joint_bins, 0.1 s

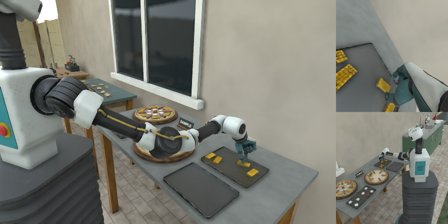R joints 31 50 53 38 -54 -18, 469 -714 44, -6 -25 -97, 97 -24 0, 23, tips 15 21 125, 15 73 126, 7 44 74, -10 41 66, -22 39 59. Torso joints 396. Base. Camera -414 -672 585, 87 34 -36, 37 -93 0

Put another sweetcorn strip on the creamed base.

129 126 123 128 131 126 37 128 128 128 128 128 128 128 128 128 128 128 128 128 128 128 128 128 128 128
